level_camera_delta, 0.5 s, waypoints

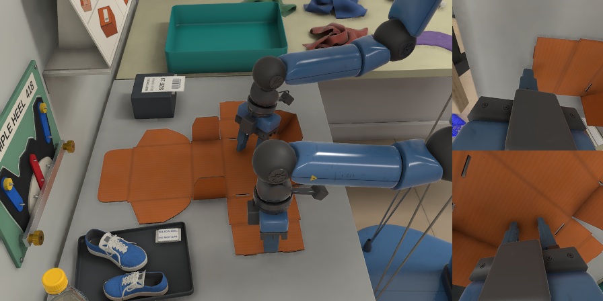R 33 807 933, -19 98 -3, -75 -13 65, 42. L 63 785 622, 0 100 1, 0 -1 100, 0. Base. Camera 826, -2 65 76, 100 3 0

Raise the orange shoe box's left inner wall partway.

R502516503502500500501 L501531505499500500501 B500500500
